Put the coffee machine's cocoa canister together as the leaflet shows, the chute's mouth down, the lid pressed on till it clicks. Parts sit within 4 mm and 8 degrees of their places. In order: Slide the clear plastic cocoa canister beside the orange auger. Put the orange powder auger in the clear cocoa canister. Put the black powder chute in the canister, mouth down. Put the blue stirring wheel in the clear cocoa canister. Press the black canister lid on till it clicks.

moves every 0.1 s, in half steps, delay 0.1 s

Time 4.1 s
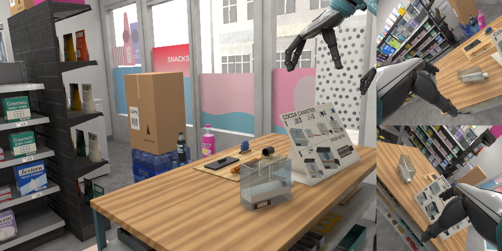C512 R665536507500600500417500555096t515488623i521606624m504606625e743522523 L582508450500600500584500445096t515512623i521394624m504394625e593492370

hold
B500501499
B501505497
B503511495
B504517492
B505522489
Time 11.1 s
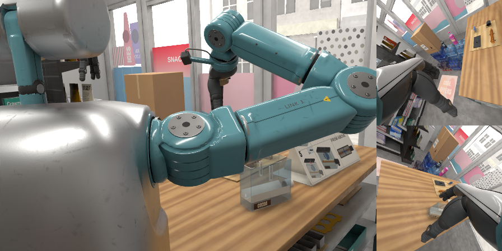C512 R514535438500600500505500600096t515488623i521606624m504606625e571522379 L423508480500600500495500400096t515512623i521394624m504394625e362492427

B538559466
B538560465
B539560464
B539560464
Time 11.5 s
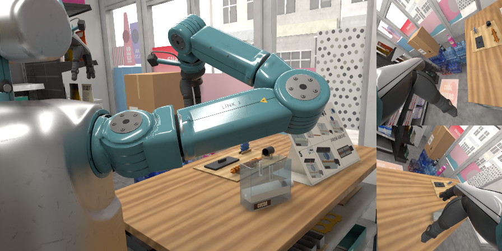C512 R498535447500600500516500599096t515488623i521606624m504606625e548522383 L411508499500600500485500401096t515512623i521394624m504394625e346492453

B540561464
B540562464
B540562463
B540562463
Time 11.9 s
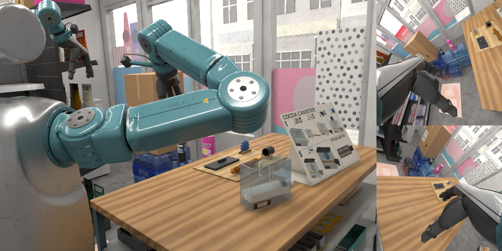C512 R482535459500600500527500596096t515488623i521606624m504606625e525522389 L402508521500600500473500404096t515512623i521394624m504394625e332492482

B539561464
B539560464
B539560464
B538559465
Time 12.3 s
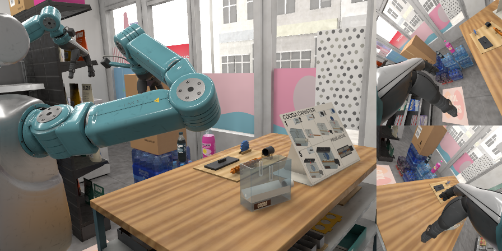C512 R467535474500600500539500592096t515488623i521606624m504606625e497522401 L395508546500600500461500408096t515512623i521394624m504394625e319492520

B537558466
B536557467
B535555468
B534553468
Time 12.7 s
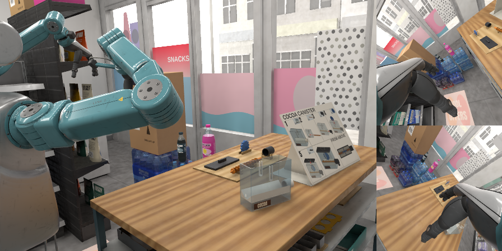C512 R456535487500600500547500588096t515488623i521606624m504606625e482522409 L391508564500600500453500412096t515512623i521394624m504394625e314492542

B533551469
B532550471
B530548473
B528545474
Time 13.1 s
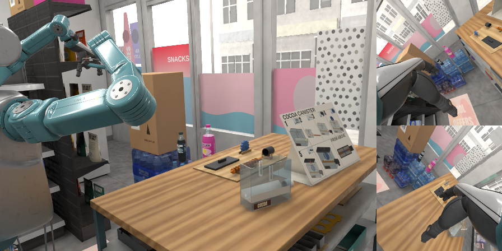C512 R446536502500600500556500583096t515488623i521606624m504606625e461522424 L390509586500600500444500417096t515512623i521394624m504394625e310492575

B527542475
B525539476
B523537478
B521534480
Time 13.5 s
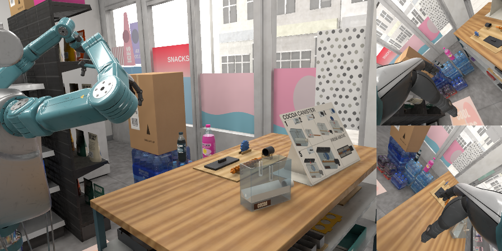C512 R441536512500600500561500579096t515488623i521606624m504606625e452522432 L390509599500600500439500421096t515512623i521394624m504394625e310492592

B519531482
B517527484
B515524486
B513521488
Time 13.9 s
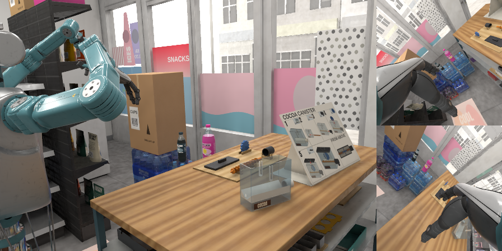C512 R436536520500600500566500575096t515488623i521606624m504606625e443522440 L391509610500600500435500424096t515512623i521394624m504394625e310492608

B511518490
B509514492
B506510494
B504507496
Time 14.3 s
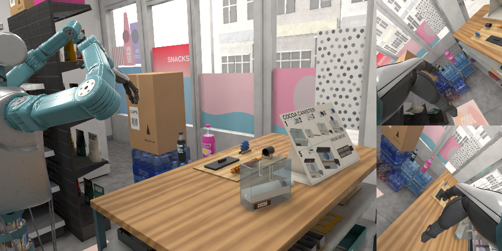C512 R434535525500600500568500574096t515488623i521606624m504606625e438522445 L391509616500600500432500426096t515512623i521394624m504394625e311492617

hold
hold
hold
hold
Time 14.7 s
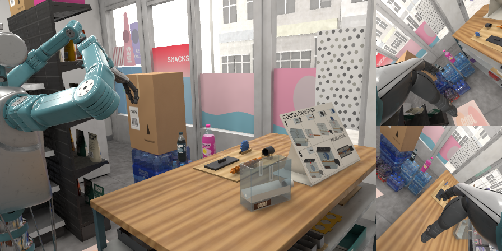C512 R434536526500600500568500573096t515488623i521606624m504606625e437522446 L391508617500600500432500427096t515512623i521394624m504394625e311492619

hold
hold
B502501497
B506504491
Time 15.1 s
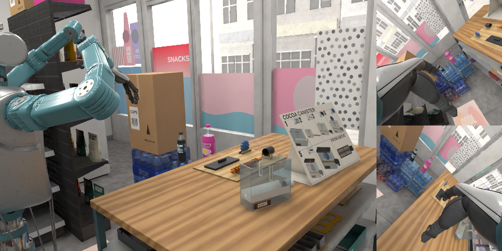C512 R434535525500600500568500573096t515488623i521606624m504606625e437522446 L392508617500600500432500427096t515512623i521394624m504394625e312492619

B512509483
B518513474
B523517466
B528520458
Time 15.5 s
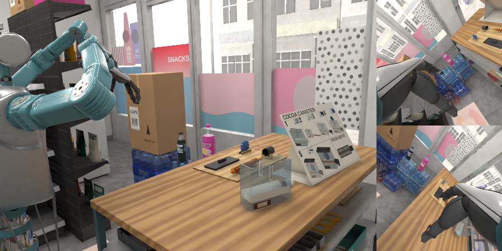C512 R436535526500600500573500569096t515488623i521606624m504606625e435522446 L399508620500600500427500431096t515512623i521394624m504394625e317492625

B533523451
B538526445
B542528440
B546530434
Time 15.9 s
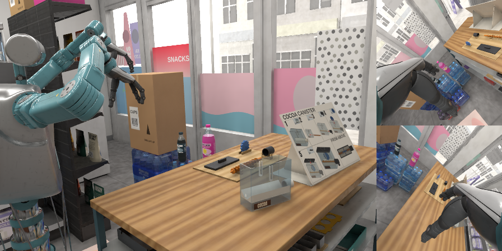C512 R440535525500600500583500556096t515488623i521606624m504606625e427522447 L418508624500600500418500443096t515512623i521394624m504394625e337492641

B549532430
B552533426
B554534423
B555536421
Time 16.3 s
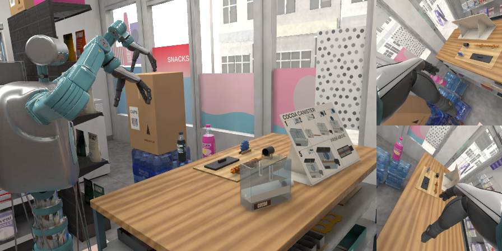C512 R446535523500600500594500534096t515488623i521606624m504606625e413522451 L450508624500600500406500466096t515512623i521394624m504394625e380492663

B555536420
B556536420
B556536421
B554535422
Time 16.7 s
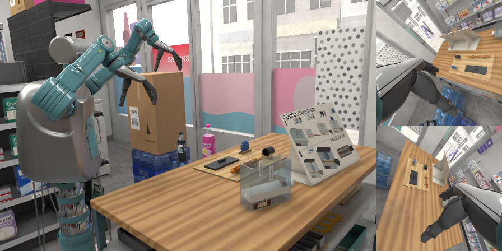C512 R452535520500600500600500509096t515488623i521606624m504606625e402522459 L481508617500600500400500490096t515512623i521394624m504394625e423492672

B552534424
B550533428
B548531432
B544529436
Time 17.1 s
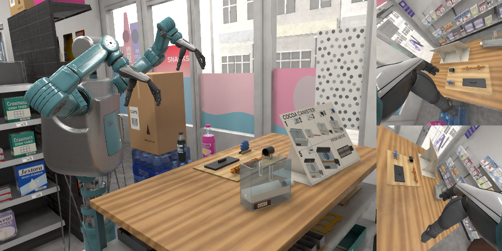C512 R457535516500600500599500487096t515488623i521606624m504606625e394522467 L506508604500600500401500513096t515512623i521394624m504394625e462492670

B540527442
B535524448
B531521455
B526518462
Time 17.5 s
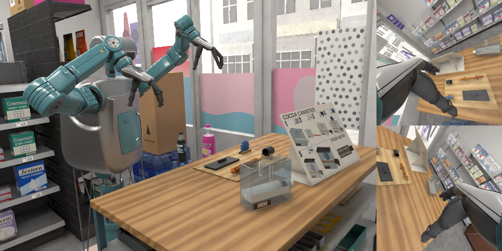C512 R459535513500600500596500472096t515488623i521606624m504606625e390522473 L521509592500600500404500528096t515512623i521394624m504394625e484492665

B520514470
B514511478
B509507486
hold
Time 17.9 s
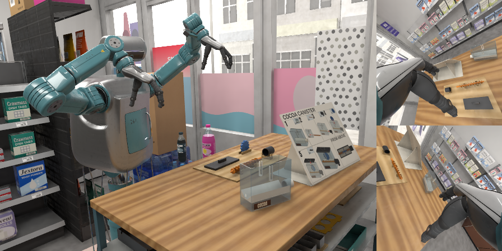C512 R460536510500600500593500464096t515488623i521606624m504606625e387522478 L529509584500600500407500536096t515512623i521394624m504394625e500492660

hold
hold
hold
hold
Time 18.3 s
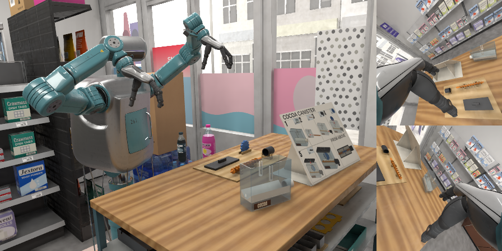C512 R459535510500600500593500464096t515488623i521606624m504606625e387522478 L529508584500600500407500536096t515512623i521394624m504394625e501492659

hold
hold
hold
R525512494503506497500t500505501i500495501m500495500 L502500501
R553524488507512494500t500510501i500490501m500489500 L506500501
